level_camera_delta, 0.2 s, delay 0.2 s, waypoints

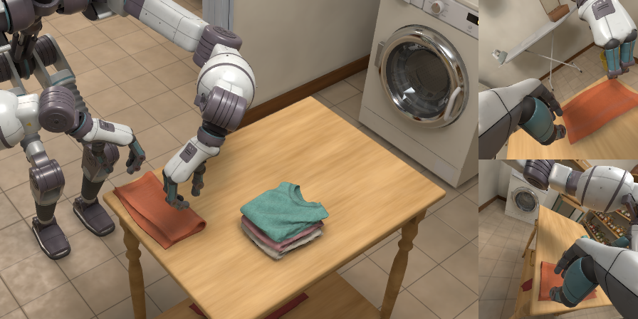R -271 1174 1292, 4 100 2, 97 -5 23, 32, tips 21 32 153, 30 84 155, 6 84 155. L -88 1151 1167, 10 99 8, 78 -12 62, 20, tips 21 -38 153, 30 -79 154, 6 -79 154. Base. Camera 2073, 2 66 75, 100 -3 0

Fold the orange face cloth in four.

R504500503498514504500t500499500i500500500m500500500 L514495518498500503501t500500501i500500500m500500500 B500500500
